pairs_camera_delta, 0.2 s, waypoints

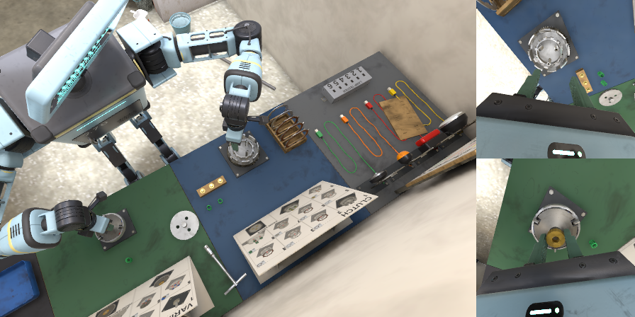R -468 238 946, 1 37 93, 97 22 -10, 33. L -2 -68 966, 2 37 93, -21 91 -36, 58. Base. Camera 1053, -1 -37 -93

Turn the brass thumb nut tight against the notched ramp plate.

R: position x=+0 y=+0 z=-1 rotation rx=+0.3 ry=+13.9 rz=+36.0 grip=+10 | L: position x=+0 y=+0 z=+0 rotation rx=+0.0 ry=-0.1 rz=-0.5 | base forward=+0 left=+0 turn_left=+0.0
